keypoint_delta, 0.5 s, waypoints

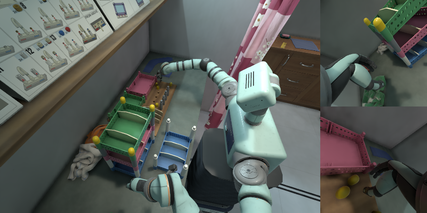R 22 860 1051, -1 100 -1, -34 0 94, 37, tips 13 15 104, 21 64 105, 5 64 105. L -52 633 135, 0 100 0, 97 0 -26, 38, tips 13 -14 105, 20 -64 105, 5 -65 105. Base. Camera 935, 2 76 65, 100 -3 0

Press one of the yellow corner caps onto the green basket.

R471503484467500495536500507t500500500i500500500m500500500 L500500500496500501504500498t500500500i500501500m500500500 B500500500
